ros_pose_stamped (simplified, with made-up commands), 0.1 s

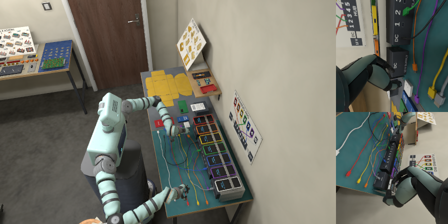R 531 -266 225, 56 -11 -82, 20 98 0, 11, tips 15 23 91, 14 56 92, 6 37 63. L 485 307 97, -1 65 -76, -99 -8 -6, 16, tips 12 -19 105, 13 -60 105, 5 -36 63. Base. Camera 523 -867 1635, -9 66 -75, 99 10 -3
right_pose: {position: {x: 0.5311, y: -0.2664, z: 0.2246}, orientation: {x: 0.096, y: 0.949, z: -0.029, w: 0.299}}
right_gripper: {position: 0.0107}
right_thumb: {thumb_x: 0.0146, thumb_y: 0.0230, thumb_z: 0.0909}
right_index: {index_x: 0.0145, index_y: 0.0557, index_z: 0.0916}
right_middle: {middle_x: 0.0055, middle_y: 0.0368, middle_z: 0.0626}
left_pose: {position: {x: 0.4849, y: 0.3074, z: 0.0965}, orientation: {x: -0.697, y: 0.628, z: 0.236, w: 0.252}}
left_gripper: {position: 0.0164}
left_thumb: {thumb_x: 0.0124, thumb_y: -0.0190, thumb_z: 0.1045}
left_index: {index_x: 0.0129, index_y: -0.0597, index_z: 0.1054}
left_middle: {middle_x: 0.0053, middle_y: -0.0362, middle_z: 0.0627}
base: {forward: 0.0000, left: 0.0000, turn_left: 0.000}

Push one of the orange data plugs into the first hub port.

right_pose: {position: {x: 0.5310, y: -0.2665, z: 0.2246}, orientation: {x: 0.096, y: 0.949, z: -0.029, w: 0.299}}
right_gripper: {position: 0.0105}
right_thumb: {thumb_x: 0.0145, thumb_y: 0.0231, thumb_z: 0.0909}
right_index: {index_x: 0.0142, index_y: 0.0549, index_z: 0.0914}
right_middle: {middle_x: 0.0055, middle_y: 0.0369, middle_z: 0.0627}
left_pose: {position: {x: 0.5013, y: 0.3115, z: 0.0694}, orientation: {x: -0.696, y: 0.630, z: 0.233, w: 0.254}}
left_gripper: {position: 0.0169}
left_thumb: {thumb_x: 0.0121, thumb_y: -0.0187, thumb_z: 0.1048}
left_index: {index_x: 0.0124, index_y: -0.0602, index_z: 0.1056}
left_middle: {middle_x: 0.0052, middle_y: -0.0362, middle_z: 0.0628}
